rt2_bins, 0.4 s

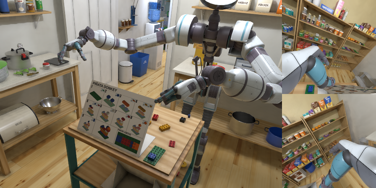R 680 -692 1202, 52 62 -59, 77 -64 0, 119, tips 21 -14 152, 30 130 154, 6 130 155. L 803 -9 1195, 12 -81 -58, -99 -12 -3, 34, tips 22 -21 153, 22 -95 154, 8 -54 93. Base. Camera 1573 311 1628, -78 -43 -45, -51 86 6

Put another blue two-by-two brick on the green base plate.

0 128 128 128 128 128 128 0 128 128 128 128 128 128 128 128 128 78 80 159 127 130 141 182 128 128 128 128 128 128 128 128 128 128 128 128
